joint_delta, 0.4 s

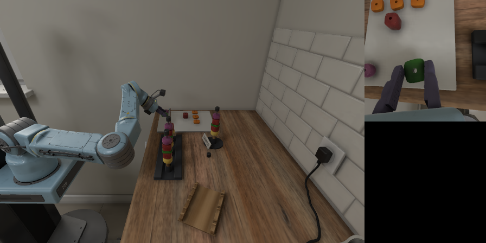R joints 19 90 106 118 92 -122 120, 578 245 78, 73 14 -67, 20 -98 1, 32. Torso joints 499. Camera 668 -561 503, 0 87 -50, 100 0 1

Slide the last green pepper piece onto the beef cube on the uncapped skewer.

R581438550517593482512495 T501
